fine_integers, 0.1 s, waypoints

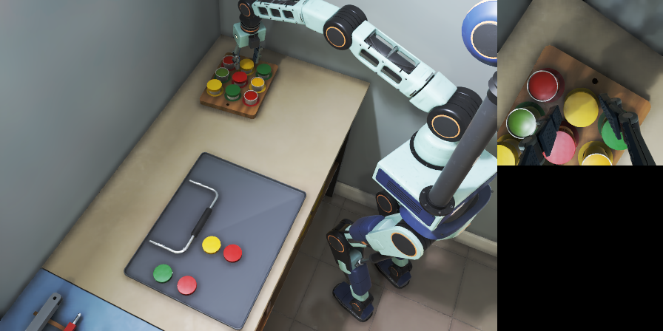R 753 110 847, 17 -5 -99, -24 -97 1, 62. Base. Camera -281 912 2072, 45 -35 -82, -62 -79 0
75302,10950,84728,30820,-3677,2666,6225,0,0,0

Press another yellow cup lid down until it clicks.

75527,10907,85710,30892,-3611,2712,6223,28,-12,0
